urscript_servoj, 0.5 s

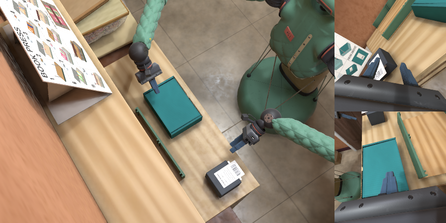R joints 86 46 -75 91 -63 72 -47, 854 -146 132, 0 67 -74, 100 0 0, 0. L joints 121 63 -122 136 -145 65 28, 712 263 115, 85 -1 -52, -47 -46 -75, 56. Torso joints 460. Base. Camera 1188 518 1776, -18 -31 -93, -84 54 -2
servoj([1.5067, 0.7986, -1.3174, 1.5929, -1.0953, 1.2542, -0.8218]) # right
rq_move(255) # right
servoj([2.1101, 1.0926, -2.1343, 2.3814, -2.5353, 1.1339, 0.4936]) # left
rq_move(125) # left
set_torso([0.460])
set_base([0.000, 0.000, 0.0000])

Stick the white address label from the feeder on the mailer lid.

servoj([1.5058, 0.7981, -1.3179, 1.5918, -1.0953, 1.2543, -0.8224]) # right
servoj([2.1209, 1.2469, -2.1235, 2.3714, -2.4795, 1.0720, -0.0353]) # left
rq_move(114) # left
set_base([0.000, 0.000, 0.0001])
